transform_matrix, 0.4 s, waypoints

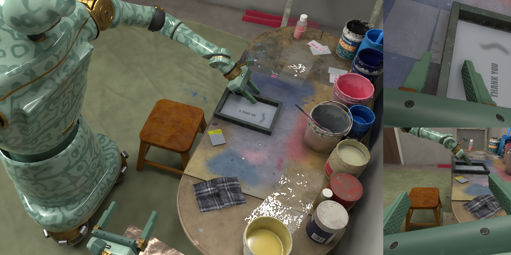R 544 -188 213, -8 99 -7, 96 9 25, 110. L 660 489 23, 75 2 -66, 3 -100 0, 44. Camera 831 -437 1012, -27 55 -79, 90 43 -1
right matrix: -0.257 0.963 -0.075 0.544 0.049 0.091 0.995 -0.188 0.965 0.252 -0.070 0.213; gripper: 0.110
left matrix: 0.662 0.026 0.749 0.660 0.013 -1.000 0.022 0.489 0.749 -0.005 -0.662 0.023; gripper: 0.044

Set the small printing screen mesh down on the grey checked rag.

right matrix: -0.258 0.963 -0.075 0.544 0.048 0.091 0.995 -0.188 0.965 0.253 -0.070 0.214
left matrix: 0.662 0.026 0.749 0.660 0.013 -1.000 0.023 0.489 0.750 -0.006 -0.662 0.017
